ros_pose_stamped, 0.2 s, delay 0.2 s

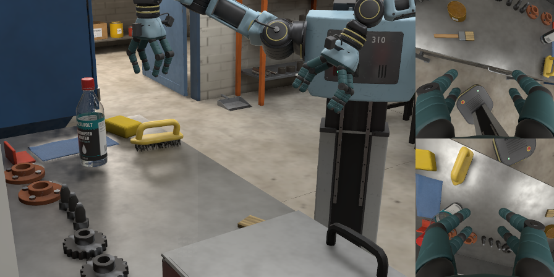R 313 -539 1162, 0 1 -100, 40 92 1, 47, tips 19 -31 131, 19 31 131, -19 31 131, -19 -31 131. L 375 -104 1135, 25 -45 -86, -54 -80 26, 91, tips 19 54 131, 19 -53 132, -19 -53 132, -19 53 132. Camera 1670 -53 1497, -91 -22 -35, -24 97 0
right_pose: {position: {x: 0.3126, y: -0.5388, z: 1.1621}, orientation: {x: -0.203, y: -0.979, z: -0.005, w: 0.003}}
right_gripper: {position: 0.0467}
right_thumb: {thumb_x: 0.0186, thumb_y: -0.0314, thumb_z: 0.1309}
right_index: {index_x: 0.0186, index_y: 0.0315, index_z: 0.1311}
right_middle: {middle_x: -0.0186, middle_y: 0.0315, middle_z: 0.1311}
right_ring: {ring_x: -0.0186, ring_y: -0.0315, ring_z: 0.1311}
left_pose: {position: {x: 0.3748, y: -0.1043, z: 1.1353}, orientation: {x: 0.929, y: -0.253, z: 0.188, w: 0.193}}
left_gripper: {position: 0.0913}
left_thumb: {thumb_x: 0.0186, thumb_y: 0.0540, thumb_z: 0.1311}
left_index: {index_x: 0.0186, index_y: -0.0535, index_z: 0.1316}
left_middle: {middle_x: -0.0186, middle_y: -0.0535, middle_z: 0.1316}
left_ring: {ring_x: -0.0186, ring_y: 0.0535, ring_z: 0.1316}

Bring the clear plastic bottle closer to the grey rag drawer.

right_pose: {position: {x: 0.3180, y: -0.6345, z: 1.1619}, orientation: {x: -0.298, y: -0.954, z: 0.000, w: 0.000}}
right_gripper: {position: 0.0517}
right_thumb: {thumb_x: 0.0186, thumb_y: -0.0342, thumb_z: 0.1308}
right_index: {index_x: 0.0186, index_y: 0.0338, index_z: 0.1310}
right_middle: {middle_x: -0.0186, middle_y: 0.0338, middle_z: 0.1310}
right_ring: {ring_x: -0.0186, ring_y: -0.0338, ring_z: 0.1310}
left_pose: {position: {x: 0.3880, y: -0.1402, z: 1.1052}, orientation: {x: 0.850, y: -0.359, z: 0.262, w: 0.283}}
left_gripper: {position: 0.0921}
left_thumb: {thumb_x: 0.0186, thumb_y: 0.0543, thumb_z: 0.1311}
left_index: {index_x: 0.0186, index_y: -0.0541, index_z: 0.1314}
left_middle: {middle_x: -0.0186, middle_y: -0.0541, middle_z: 0.1314}
left_ring: {ring_x: -0.0186, ring_y: 0.0541, ring_z: 0.1314}
